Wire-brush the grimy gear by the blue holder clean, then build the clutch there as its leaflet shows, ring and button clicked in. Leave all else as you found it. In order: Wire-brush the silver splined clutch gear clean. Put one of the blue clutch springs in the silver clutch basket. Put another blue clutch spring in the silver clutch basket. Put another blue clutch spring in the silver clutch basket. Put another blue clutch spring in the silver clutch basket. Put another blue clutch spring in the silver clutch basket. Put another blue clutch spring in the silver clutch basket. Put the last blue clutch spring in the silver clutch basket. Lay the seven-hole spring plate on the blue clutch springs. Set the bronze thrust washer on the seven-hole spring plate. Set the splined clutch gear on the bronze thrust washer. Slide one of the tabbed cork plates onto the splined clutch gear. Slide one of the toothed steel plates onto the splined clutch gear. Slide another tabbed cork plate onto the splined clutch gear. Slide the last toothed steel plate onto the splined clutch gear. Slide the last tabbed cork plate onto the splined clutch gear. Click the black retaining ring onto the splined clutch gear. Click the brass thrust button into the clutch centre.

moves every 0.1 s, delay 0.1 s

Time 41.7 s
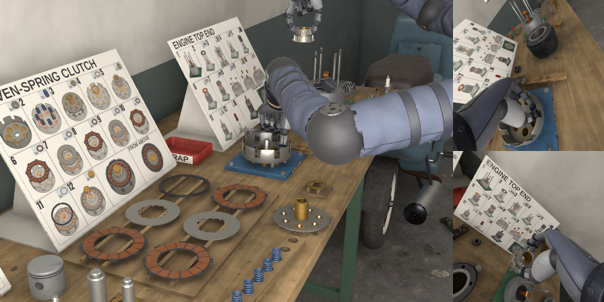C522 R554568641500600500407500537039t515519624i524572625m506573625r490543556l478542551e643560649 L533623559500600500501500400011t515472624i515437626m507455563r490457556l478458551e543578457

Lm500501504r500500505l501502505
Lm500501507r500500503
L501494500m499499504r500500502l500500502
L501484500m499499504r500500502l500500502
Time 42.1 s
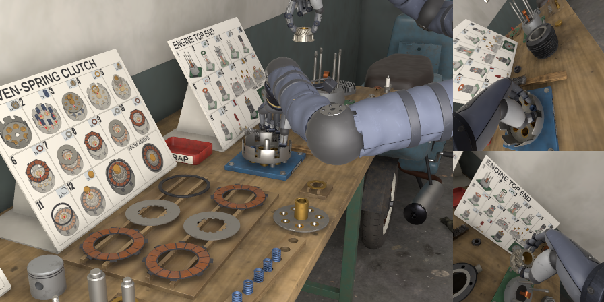C522 R554568641500600500407500537039t515519624i524572625m506573625r490543556l478542551e643560649 L533622559500600500501500400011t515471624i515435626m507456570r490459561l479461556e543578457

L500477496500498500500m500500502r500500502
L499474489500495500500m500500502r500500502l501500502
L498478479500490500500r500500502
L497488468500485500500m500500502r500500502l500500502
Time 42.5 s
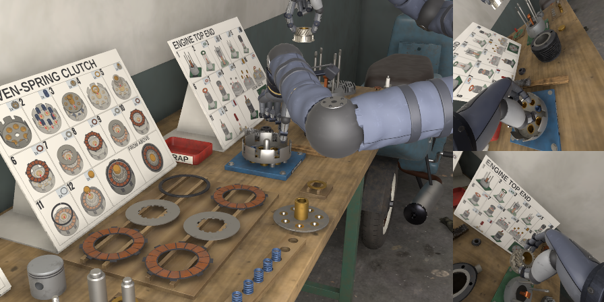C522 R554568641500600500407500537039t515519624i524572625m506573625r490543556l478542551e643560649 L532612556500600500506500400011t515471624i515435626m506456573r490459564l479461558e542573452

L496495462500483500500
L496499461500483500500m500501501r500501501l500500501e510495461
L496501461500482500500e511493464
L496501461500482500500e513496466
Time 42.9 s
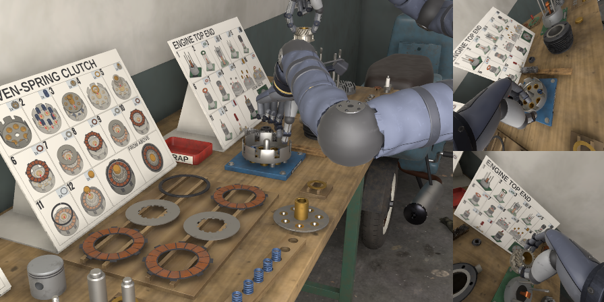C522 R553568641500600500407500537039t515519624i524572625m506573625r490543556l478542551e644560649 L530611539499600500532500405011t515471624i515435626m506456574r490459566l478461560e547571435

L497502462500483499500
L496503462500483499500
L496504461499482500500
L496503462499482500500
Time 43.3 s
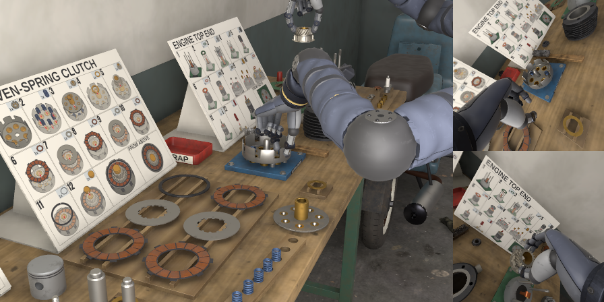C522 R553568641500600500407500537039t515519624i524572625m506573625r490543556l478542551e644560649 L528612522500600500557500418011t515471624i515435626m506457574r490460566l478461560e554571420

L496503463499482500500
L497504462500482500500
L497504461500483500500
L496504461500483500500
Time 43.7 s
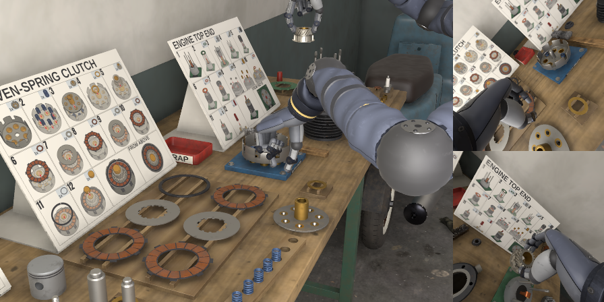C522 R553568641500600500407500537039t515519624i524572625m506573625r490543556l478542551e644560649 L527613505500600500577500437011t515471624i515435626m506457574r490460566l478461560e563569408

L496504461499482500500
L496504460499482500500
L496504459500482500500
L495504458500482500500
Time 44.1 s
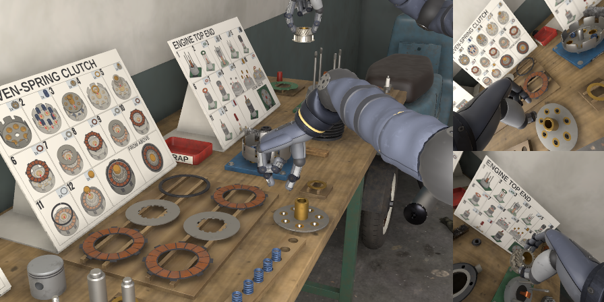C522 R553568641500600500407500537039t515519624i524572625m506573625r490543556l478542551e644560649 L525615488500600500592500460011t515471624i515435626m506457574r490460566l478461560e573567399

L495505456500483500500
L495505453500483500500
L496504453499483500500
L496503456499485500500
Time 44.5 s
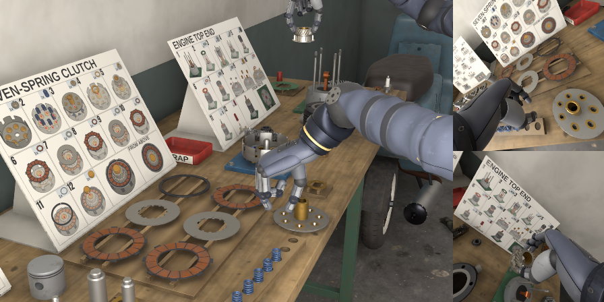C522 R553568641500600500407500537039t515519624i524572625m506573625r490543556l478542551e644560649 L522617467499600500599501486011t515471624i515435626m506457574r490460566l478461560e586562391

L496503463500489499500
L497502471500494500500
L498501482
L499500492
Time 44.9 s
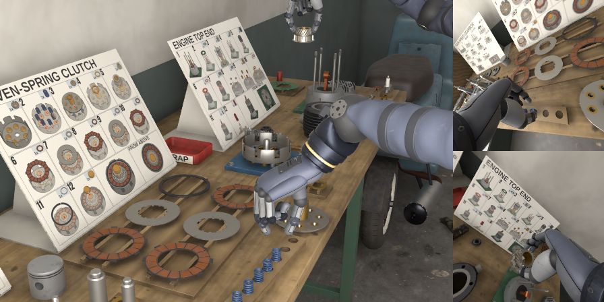C522 R554568641500600500407500537039t515519624i524572625m506573625r490543556l478542551e644560649 L521618452500600500600500500011t515471624i515435626m506457574r490460566l478461560e594558387

hold
hold
hold
hold
L501500501
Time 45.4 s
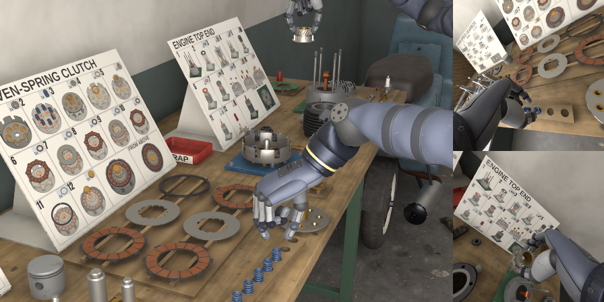C522 R554568641500600500407500537039t515519624i524572625m506573625r490543556l478542551e644560649 L521618451500600500600500500011t515471624i515435626m506457574r490460566l478461560e594558387

hold
hold
hold
L500509498500500499500
L500517497
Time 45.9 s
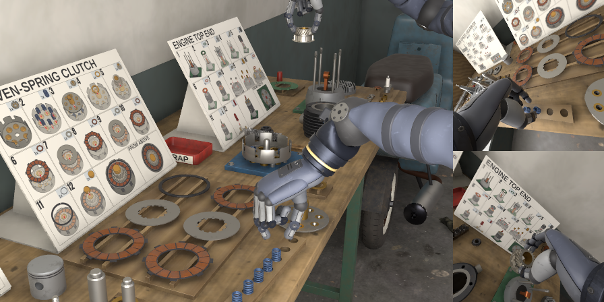C522 R554568641500600500407500537039t515519624i524572625m506573625r490543556l478542551e644560649 L521619452500600500600500500011t515471624i515435626m506457574r490460566l478461560e593559387

L500517498
L500513499
L501507500
hold
